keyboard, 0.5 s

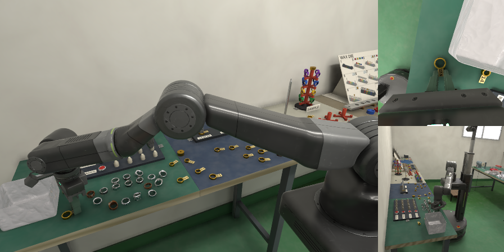R -371 544 511, -6 100 -6, -69 0 72, 13. Base. Camera 1358, -2 47 88, 100 3 0

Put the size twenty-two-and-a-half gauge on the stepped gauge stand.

> d9 r48 w8 x13
